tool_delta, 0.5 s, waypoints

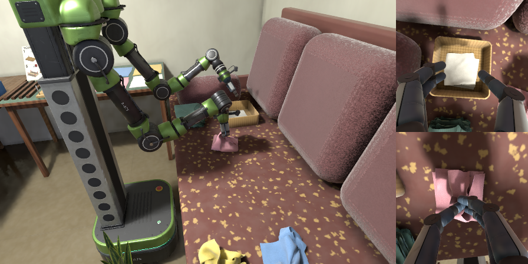R 105 676 1009, 14 99 2, 3 2 -100, 0, tips 0 -2 145, 12 1 145, -12 10 148. L 184 572 1288, 49 87 7, 15 0 -99, 60, tips 0 39 145, 12 -38 146, -12 -38 146. Base. Camera 1454, -3 55 84, 100 5 0

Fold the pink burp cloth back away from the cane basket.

R500542461499500500500t500526483i500483490m500474487 L500500500500500500501t500500500i500500500m500500500 B500500500
